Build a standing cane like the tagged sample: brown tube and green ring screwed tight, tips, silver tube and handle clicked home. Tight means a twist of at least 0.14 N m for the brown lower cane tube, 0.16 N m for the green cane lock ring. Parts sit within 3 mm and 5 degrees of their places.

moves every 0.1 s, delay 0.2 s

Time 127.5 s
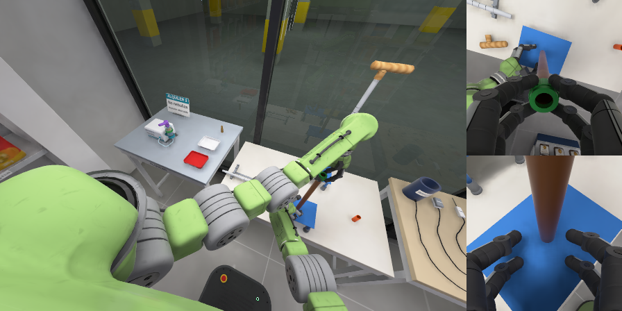C549 R582710337563574524535500406052t519466647i518533647m482534647r482465647e546626255 L590634338502600500599498485010t519512646i518486646m482486645r482513646e526594300

L499499499500497500500t500501500i500499500m500499500r500501500
L499499500500490500500t500501500i500499500m500499500r500501500
Rr500499500 L499499500500480500500t500501500i500498500m500498500r500502500
L499499500500465500500t500502500i500498500m500498500r500502500
L500499499500453500500t500506500i500494500m500494500r500506500
Rr500500501 L500500500500444500500t499507499i500493500m500494500r500507500
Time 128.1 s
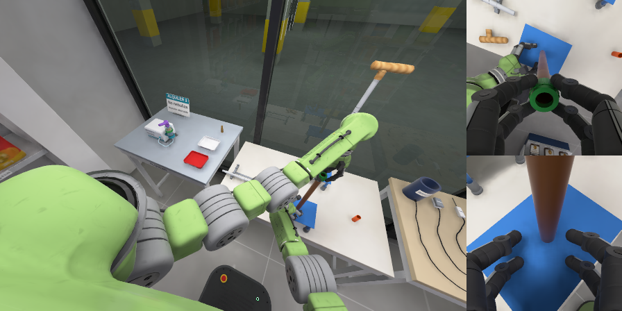C549 R582710336563574524535500406052t519466647i518533647m482534647r482465647e546626254 L590633338502600500600498505015t519515647i518484646m482483646r482516647e525594300

L499500500500440500500i500495500r500507499
L499499500500438500500i500498500m500498500r500503500
L499499499500438500500
R501508495m500503501 L500500499500438500500r500499500
Rr500501500 L500500500500437500500r500499500e500493500
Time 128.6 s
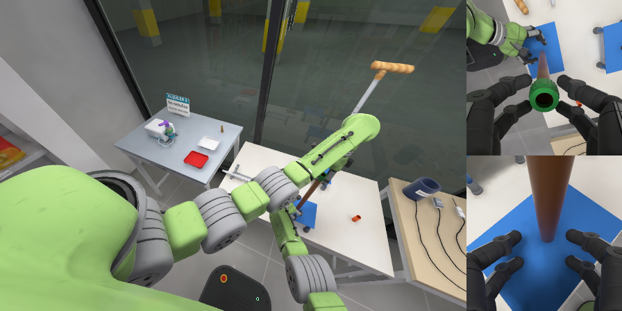C549 R582710337563574524535500406052t519466647i518533647m482535647r482465647e546626254 L590633338501600502539498592029t518523646i518478646m482478646r482523646e525591299

L499500500500438500500
L499500500500438500500
L500500499500437500500
Rm500502501 L500500499500437500500e501489501
L499499499500438500500
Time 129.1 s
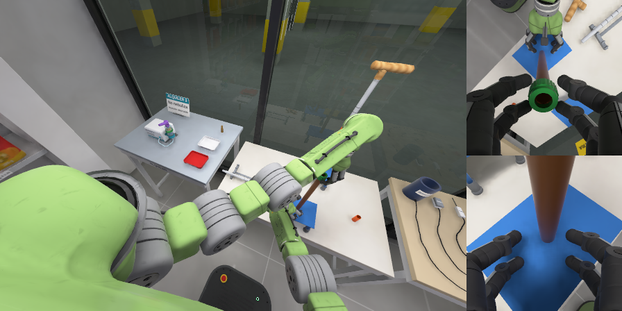C549 R582710337563574524535500406052t519466647i518533647m482535646r482466647e546626254 L590633338499600502443497582029t518523646i518478646m482478646r482522646e525586298

L499499500500438500500
L500499500500438500500
Rr500501500 L500499500500438500500
L499500500500438500500e498494502
Rm500501501 L499500500500437500500e499501502
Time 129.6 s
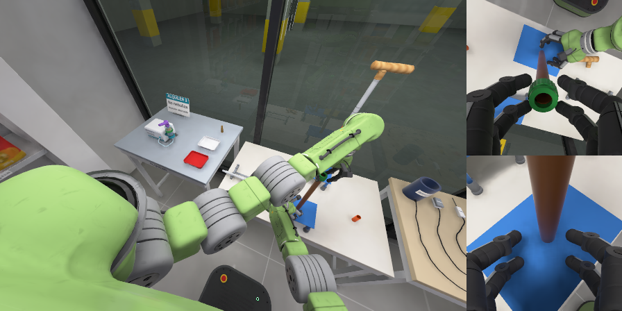C549 R582710337563574524535500406052t519466647i518533647m482535646r482465647e546626254 L590633338497600500401497486029t518523646i518478646m482478646r482522646e526579299

L500500500500437500500e499503502
Rr500502500 L500499500501438500500e499502501
L500500499500438500500e498501500
L500500499500438500500e498502500
L499500500500437500500e498502500
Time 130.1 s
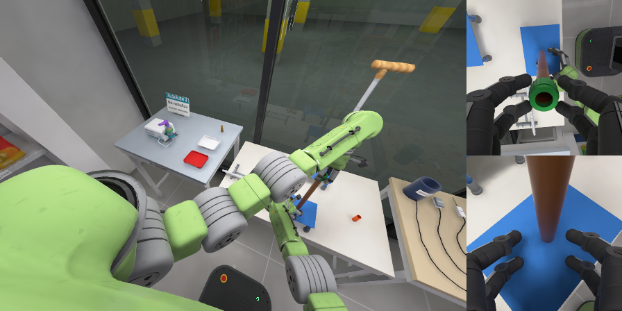C549 R582709337563574524535500406052t519466647i518533647m482535646r482465646e546626254 L590633338499600498479498402029t518523646i518478646m482478646r482522646e525579299

Rm500501501 L499500500500437500500e497502500
L500499500500437500500
Rr500503500 L500501499500442500500
Rm500500501 L499500499500463500500
L499500499500485500500
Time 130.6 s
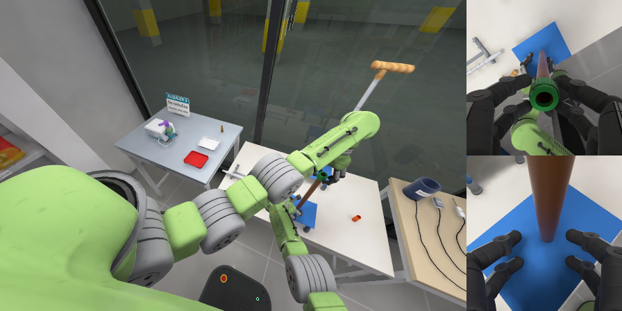C549 R582710337563574524535500406052t519466647i518533647m482535646r482465646e546626254 L590633338501600498571497429029t518523646i518478646m482478646r482522646e523578299

hold
hold
L500500500500503500500t500499500i500502500m500502500r500498500
L500500500500507500500t500497500i500505500m500504500r500496500
L500500500500515500500r500496500
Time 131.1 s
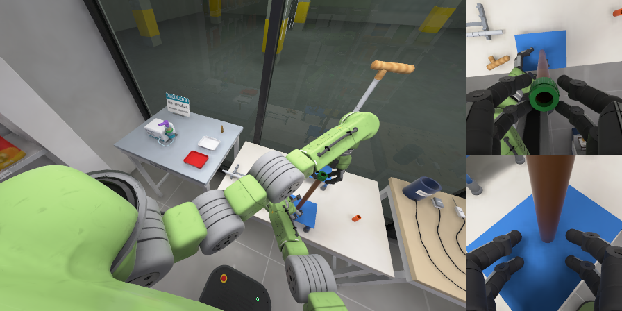C549 R582710337563574524535500406052t519466647i518533647m482535646r482465646e546626254 L590633338502600498584497446029t518522646i518478646m482478646r482522646e523577299

Rr500504501 L500499500500524500500t500497500i500505500m500504500r500496500
L499499500500536500500t500497500i500505500m500504500r500496500
Rm500499502 L499500500500547500500t500497500i500505500r500496500
L500501500500555500500t500497501i500505500m500504500r500496500
Rm500499501r500503500 L500501500500560500500t500497501i500499500m500504501r500501500
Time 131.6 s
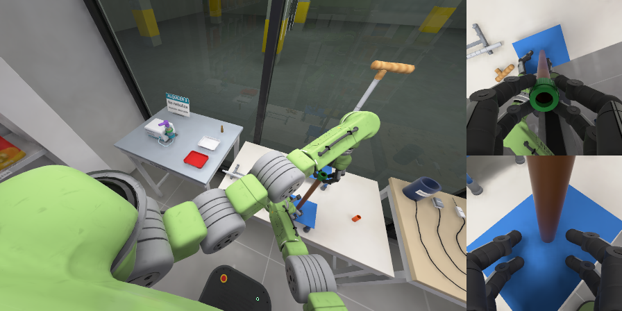C549 R582710337563574524535500406052t519466647i518533647m482535647r482466647e546626254 L590633338501600498547498412018t518518646i518484647m482483646r482516646e524578299

Rm500499501 L500501500500562500500t500502501
R501508495 L500502500500562500500t500498498i500508497m500504498r500493497
Rr500503499 L499502500500562500500t500493497i500515495m500509496r500485495
Rm500499500 L499502499500563500500t500488495i500519492m500513493r500481492
Rr500503499 L500501499500563500500i500517493r500483494
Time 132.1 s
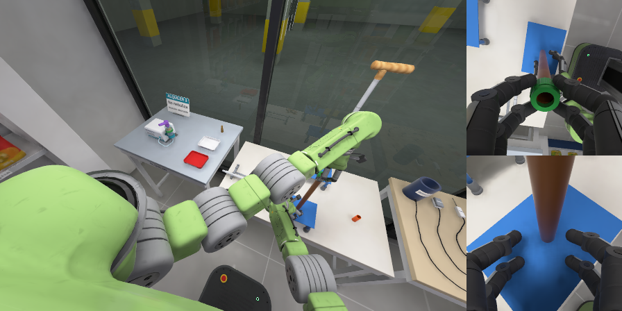C549 R582710337563574523535500406052t519466647i518533647m482534647r482466647e546626254 L590633338498600499445498417014t519516646i518486646m482487646r482515646e526582300

L500501500500563500500m500513494
Rr500501500 L499500500500563500500
L499500500500563500500m500512495
L499500500500563500500
L499500500500562500500
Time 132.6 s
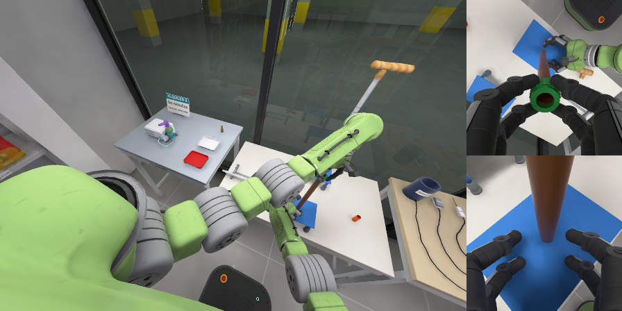C549 R582710336563574523535500406052t519466647i518533647m482534646r482467646e546626254 L590634338498600501401498513011t519514645i518486646m482488645r482513646e526586299

Rr500500501 L499500500500562500500
L499500500500563500500
L499500500500563500500
Rr500499500 L499500500500563500500
L499500500501563500500
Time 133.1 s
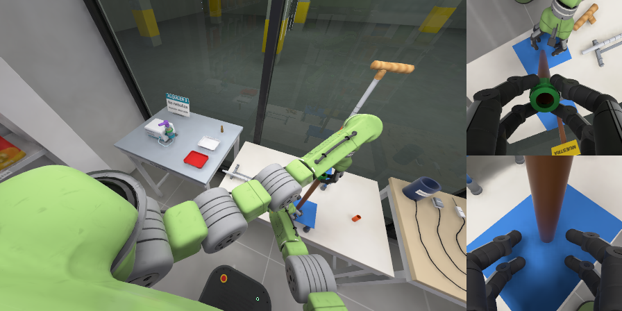C549 R582710337563574524535500406052t519466647i518533647m482534646r482467646e546626254 L590634338500600502468498595011t519514645i518486646m482488645r482513646e526591299

L500500500501562500500
Rm500500501 L500500500500562500500
Rr500499501 L499500500500562500500
L499500500500563500500
Rr500498501 L500500500500563500500
